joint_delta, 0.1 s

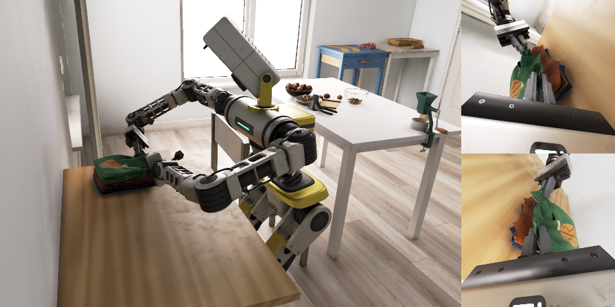R joints 25 89 -50 85 -15 75 -170, 370 -368 66, 19 91 -36, 57 19 80, 8. L joints 77 8 -100 95 -113 12 -68, 372 -230 67, 5 -93 -37, -23 35 -91, 8. Torso joints 251. Base. Camera 728 1042 710, -44 -80 -41, -88 47 3

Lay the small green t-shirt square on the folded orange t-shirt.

R500500500500499500500499 L502508499507501499498499 B500500500
